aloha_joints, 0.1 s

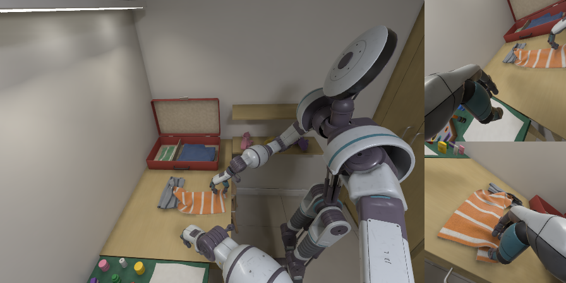R joints 14 37 -36 119 8 -74 47, 526 -165 39, 1 -1 -100, 100 0 1, 34, tips 21 31 153, 30 85 155, 6 86 155. L joints 55 71 -65 114 66 -40 10, 597 297 205, 7 -5 -100, -81 57 -9, 38, tips 22 -29 153, 30 -87 155, 6 -87 154. Torso joints 569. Base. Camera 441 740 1056, 10 -82 -56, -99 -9 -6
[0.963, 1.244, -1.138, 1.995, 1.152, -0.703, 0.170, 0.32, 0.022, -0.029, 0.153, 0.030, -0.087, 0.155, 0.006, -0.087, 0.154, 0.248, 0.647, -0.627, 2.075, 0.135, -1.286, 0.819, 0.28, 0.021, 0.031, 0.153, 0.030, 0.085, 0.155, 0.006, 0.086, 0.155, 0.569, 0.000, 0.000, 0.000]

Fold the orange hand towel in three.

[0.963, 1.244, -1.138, 1.995, 1.152, -0.703, 0.170, 0.32, 0.022, -0.029, 0.153, 0.030, -0.087, 0.155, 0.006, -0.087, 0.154, 0.245, 0.648, -0.626, 2.081, 0.133, -1.288, 0.821, 0.28, 0.021, 0.031, 0.153, 0.030, 0.085, 0.155, 0.006, 0.086, 0.155, 0.569, 0.000, 0.000, 0.000]
